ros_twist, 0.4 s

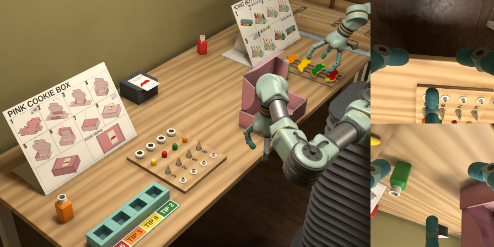R 419 -246 143, 39 18 -90, -26 96 9, 96, tips 0 -60 147, 46 27 147, -47 27 147. L 279 410 140, 0 0 -100, -59 81 0, 59, tips 0 38 139, 32 -19 139, -32 -19 139. Base. Camera -294 1496 1123, 52 -62 -59, -77 -64 1

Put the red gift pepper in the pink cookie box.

right_twist: {linear: {x: -0.035, y: -0.140, z: -0.022}, angular: {x: -0.09, y: 0.58, z: -0.91}}
right_gripper: {position: 0.071}
right_thumb: {thumb_x: 0.000, thumb_y: 0.025, thumb_z: 0.000}
right_index: {index_x: -0.014, index_y: -0.010, index_z: 0.000}
right_middle: {middle_x: 0.014, middle_y: -0.007, middle_z: 0.000}
left_twist: {linear: {x: 0.000, y: 0.000, z: 0.000}, angular: {x: 0.00, y: 0.00, z: 0.00}}
left_gripper: {position: 0.059}
left_thumb: {thumb_x: 0.000, thumb_y: 0.000, thumb_z: 0.000}
left_index: {index_x: 0.000, index_y: 0.000, index_z: 0.000}
left_middle: {middle_x: 0.000, middle_y: 0.000, middle_z: 0.000}
cmd_vel: {linear: {x: 0.000, y: 0.000}, angular: {z: 0.000}}
